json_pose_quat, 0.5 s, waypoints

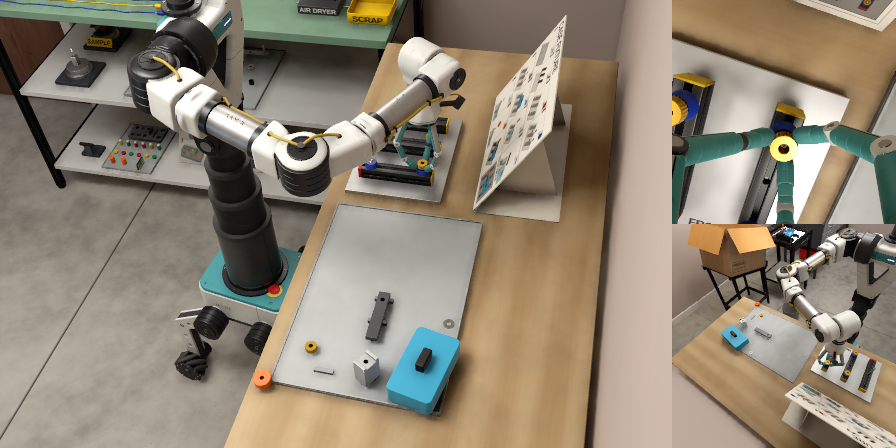R 518 49 72, -1 0 -100, -6 -100 0, 19, tips 0 -16 198, 14 7 199, -13 9 199. Base. Camera 1021 -1274 1375, -34 60 -72, 91 40 -9
{"arm": {"position": [0.518, 0.049, 0.072], "rotation": [0.001, 1.000, -0.031, -0.004], "gripper": 0.019, "thumb": [0.000, -0.016, 0.198], "index": [0.014, 0.007, 0.199], "middle": [-0.013, 0.009, 0.199]}, "base": [0.000, 0.000, 0.000]}

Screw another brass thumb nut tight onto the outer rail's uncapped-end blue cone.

{"arm": {"position": [0.518, 0.050, 0.072], "rotation": [0.003, 0.815, -0.579, 0.000], "gripper": 0.004, "thumb": [0.000, -0.001, 0.193], "index": [-0.007, -0.002, 0.191], "middle": [0.005, -0.004, 0.191]}}
